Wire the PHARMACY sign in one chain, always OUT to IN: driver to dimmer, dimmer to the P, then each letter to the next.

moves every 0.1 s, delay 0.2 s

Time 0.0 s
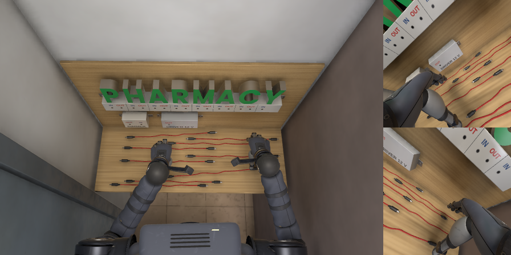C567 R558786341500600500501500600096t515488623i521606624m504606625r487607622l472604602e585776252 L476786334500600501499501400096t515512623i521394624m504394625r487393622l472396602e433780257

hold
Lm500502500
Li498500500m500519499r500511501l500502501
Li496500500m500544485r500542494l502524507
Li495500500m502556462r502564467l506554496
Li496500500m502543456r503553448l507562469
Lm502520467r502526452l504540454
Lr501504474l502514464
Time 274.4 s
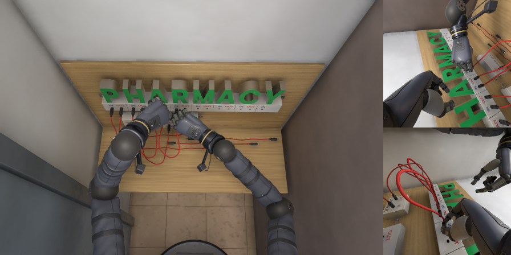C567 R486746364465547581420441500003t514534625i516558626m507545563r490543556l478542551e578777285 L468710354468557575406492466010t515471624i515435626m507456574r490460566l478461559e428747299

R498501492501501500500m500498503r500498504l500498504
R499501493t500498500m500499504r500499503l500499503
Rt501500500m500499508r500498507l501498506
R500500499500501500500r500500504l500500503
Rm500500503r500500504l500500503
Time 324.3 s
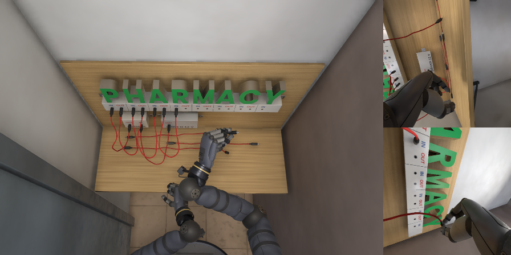C567 R530732341584516551471434569001t515534624i517555626m506545562r490543556l478542551e557787280 L476805306426557535457500410016t515475624i515432626m506456574r490459566l478461560e441813232

hold
hold
hold
R492498496501498499500 L493501498
R484496493501496499500 L485503497
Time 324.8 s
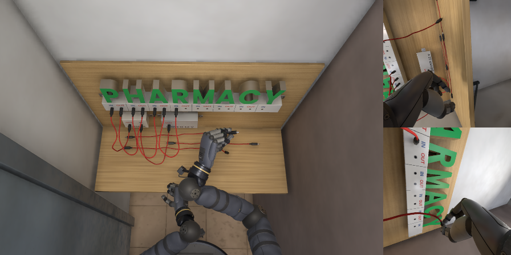C567 R530732341584516551471434569001t515534624i517555626m506545562r490543556l478542551e557787280 L475805306426557535457500410016t515475624i515432626m506456574r490459566l478461560e443813230

R477494490500494500500e493492506 L481508495
R475494489500494500500t501510497e496486511 L481512495
R476494489500494500500e496485512 L485511496
R477495490500494500500e495485512 L489507497
R476495490499493500500e494483512 L494503498
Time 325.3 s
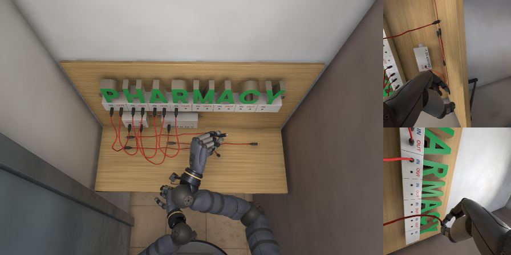C567 R519729336579515559464433565001t514534624i517555626m506545562r490543556l478542551e554782283 L467809304426557535457500410016t515475624i515432626m506456574r490459566l478461560e433813225

R476494489499494500500e493482511
R480494490500495500500e494482510 L500500500
R484496493500496501500e497484510
R491499496500497501500e498491506
R497500499500499500500t503509497
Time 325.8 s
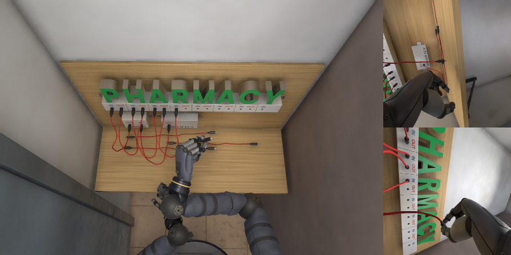C567 R507726331573515567457434561001t514534624i517555626m506545562r490543556l478542551e551773289 L465810304426557535457500410016t515475624i515432626m506456574r490459566l478461560e431812224

hold
R501499500
Ri501491497
hold
hold
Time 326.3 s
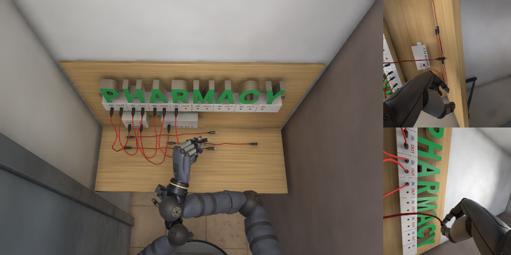C567 R506726331572515568457434561001t514534624i517555626m506545562r490543556l478542551e551772290 L465810304426557535457500410016t515475624i515432626m506456574r490459566l478461560e431813224

hold
hold
hold
hold
hold
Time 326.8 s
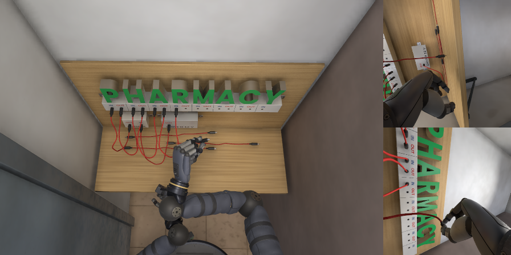C567 R506726331572515568457434561001t514534624i516555626m506545562r490543556l478542551e551772290 L465810304426557535457500410016t515475624i515432626m506456574r490459566l478461560e431813224

hold
hold
hold
hold
hold
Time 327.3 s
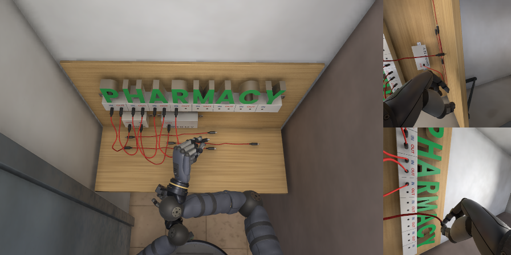C567 R506726331572515568457434561001t514534624i516555626m506545562r490543556l478542551e551772290 L465810304426557535457500410016t515475624i515432626m506456574r490459566l478461560e431813224

hold
hold
hold
hold
hold
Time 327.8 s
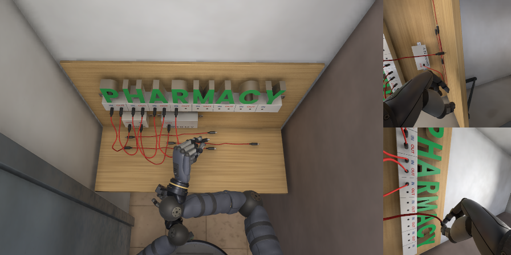C567 R506726331572515568457434561001t514534624i516555626m506545562r490543556l478542551e551772290 L465810304426557535457500410016t515475624i515432626m506456574r490459566l478461560e431813224

hold
hold
hold
hold
hold
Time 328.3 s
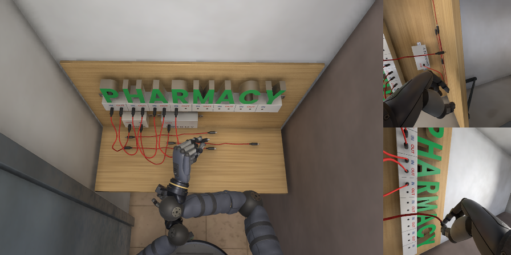C567 R506726331572515568457434561001t514534624i516555626m506545562r490543556l478542551e551772290 L465810304426557535457500410016t515475624i515432626m506456574r490459566l478461560e431813224

hold
hold
R508503500498501501500e508496503
R517506501496502501500e513499501
R527509502494503501500e512514493
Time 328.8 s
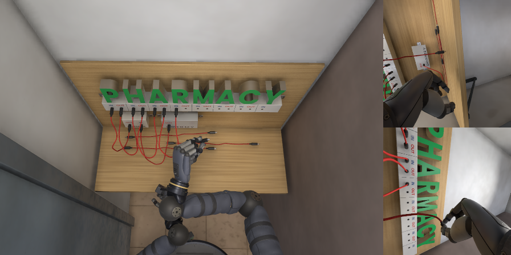C567 R507727331572516567457434562001t514534624i516555626m506545562r490543556l478542551e552772290 L465810304426557535457500410016t515475624i515432626m506456574r490459566l478461560e431812224

R534513502492505502500e510526485
R537515502492506502500t502510497i501489496e513522486
R537515502492506502500t502509498i501490497e518514491
R537516502491506502500e520510493
R537517502490506502500e519508493
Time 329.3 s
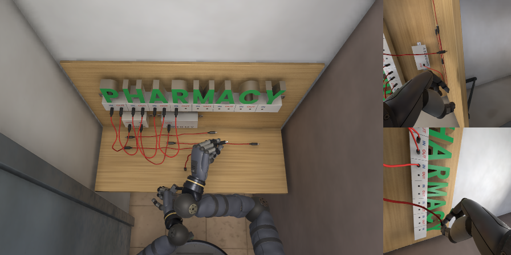C567 R525734332577527558465442574001t514534624i516555626m506545562r490543556l478542551e560780285 L465810304426557535457500410016t515475624i515432626m506456574r490459566l478461560e431812224

R536517502490506502500t502510497e519507493
R535518502490507502500
R535519503490507502500
R534521503490506503500
R532523503490506503500
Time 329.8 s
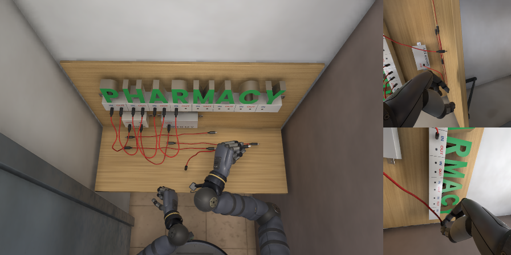C567 R545744333582540542477456587001t514534624i516555626m506545562r490543556l478542551e571785280 L465810304426557535457500410016t515475624i515432626m506456574r490459566l478461560e431813224

R531526503490506502500e512513484
R529528502490506502500e506518480
R527529502491506502500e501520477
R526530503492506502500e499519477
R525531503492505502500e504515480
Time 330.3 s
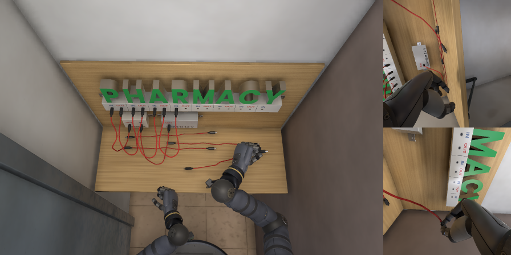C567 R562759333583550524489472595001t514534624i516555626m506545562r490543556l478542551e576793271 L465810304426557535457500410016t515475624i515432626m506456574r490459566l478461560e431812224

R524532502492505502500e506513481
R524533502493504501500e500515478
R522535502494504501500e501515477
R519535501495503501500
R516531501497502501500
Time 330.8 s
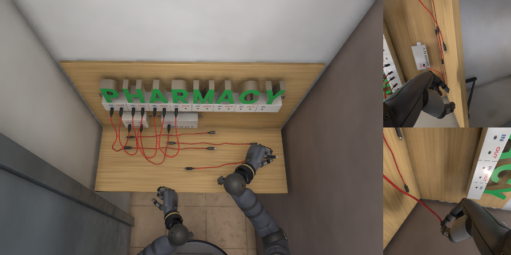C567 R575777334583555510498486599001t514534624i516555626m506545562r490543556l478542551e577801259 L465810304426557535457500410016t515475624i515432626m506456574r490459566l478461560e431812224

R513527501498502501500
R508520501498501501500
R505513500 L500500500
R503506500
R501502500
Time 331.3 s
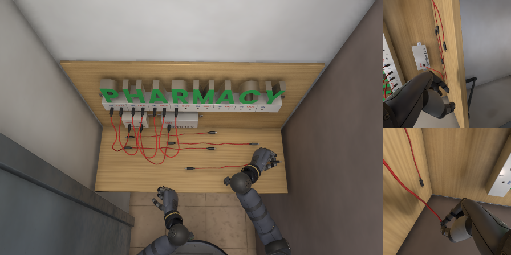C567 R581790335582556505501490600001t514534624i516555626m506545562r490543556l478542551e580804252 L465810304426557535457500410016t515475624i515432626m506456574r490459566l478461560e431812224

hold
hold
Re494502499
Re482506495
Re473509492
Re469509491
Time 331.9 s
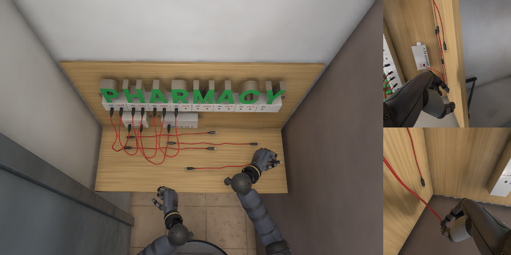C567 R581791335582556505501490600001t514534624i516555626m506545562r490543556l478542551e577806251 L465810304426557535457500410016t515475624i515432626m506456574r490459566l478461560e431812224

Re471507492
hold
hold
Rt501509497i502490496m500500501
hold
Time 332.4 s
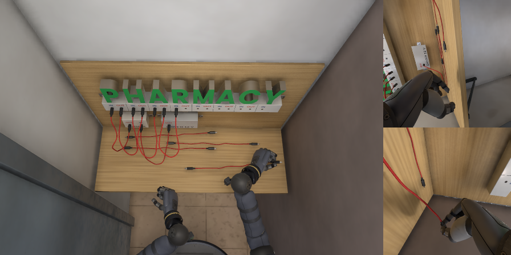C567 R581791335582557505501490600001t514534624i516555626m506545562r490543556l478542551e567809248 L465810304426557535457500410016t515475624i515432626m506456574r490459566l478461560e431812224

hold
hold
R500501500
R501506500500501500500e507499499
R503512500499501500500e516499499
